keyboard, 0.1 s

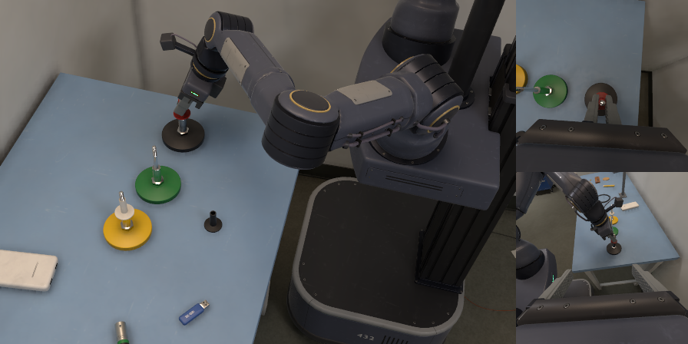R 14 762 1159, -18 65 -74, -96 5 27, 110. L -106 952 930, -41 91 8, 21 0 98, 11. Camera 1046, 4 78 63, 100 -5 0

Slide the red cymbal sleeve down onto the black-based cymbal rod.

L> f3 x11
